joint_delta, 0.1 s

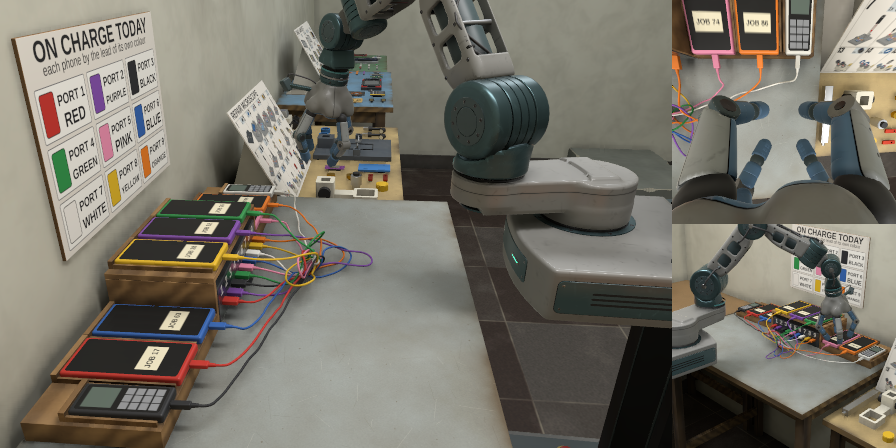R joints -13 65 30 94 -8 46 87, 533 -310 153, 18 -7 -98, -67 -74 -7, 60, tips 0 -39 158, 39 0 157, 0 39 157, -39 0 158. Torso joints 598. Base. Camera 359 862 530, 11 -90 -42, -99 -12 0

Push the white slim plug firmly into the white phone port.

R527523445527433598507501t500501500i500500500m500500500r500500500 B500500500
